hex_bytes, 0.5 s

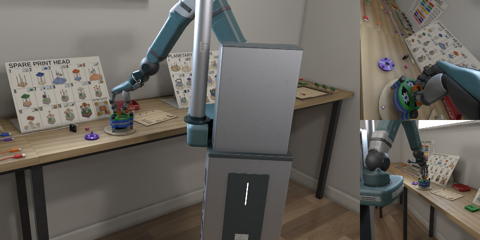R -232 464 1431, -7 100 5, -93 -8 35, 16, tips 16 33 123, 23 62 125, 6 64 124. Base. Camera 558, 1 33 94, 100 -4 0

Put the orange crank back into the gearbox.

8147EF80C7E86E566AFE6800800800800800800800800800800800800
